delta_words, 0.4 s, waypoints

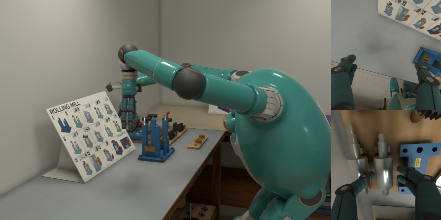R -198 519 1930, -7 100 3, 94 8 -33, 49, tips 0 -33 146, 12 32 146, -12 32 146. L -127 340 1375, 0 100 0, 7 0 100, 126, tips 0 75 145, 12 -74 147, -12 -74 147. Base. Camera 1369, 0 22 98, 100 1 0

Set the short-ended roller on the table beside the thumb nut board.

R down 11 away 1 close 1t500500500i500500500m500500500 L right 0 B500500500
